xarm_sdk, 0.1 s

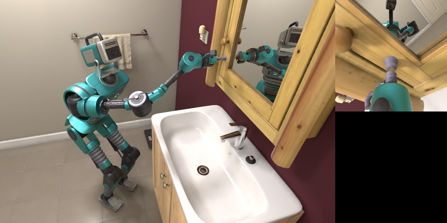R 607 243 1252, 71 71 0, 58 -58 -57, 0. Camera 818 -727 1645, -37 71 -60, 88 48 3
arm.set_servo_cartesian([607.5, 242.6, 1252.1, -89.9, -55.0, -45.1])
arm.set_gripper_position(0)

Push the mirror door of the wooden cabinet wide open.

arm.set_servo_cartesian([610.1, 245.1, 1252.1, -89.9, -55.0, -45.1])
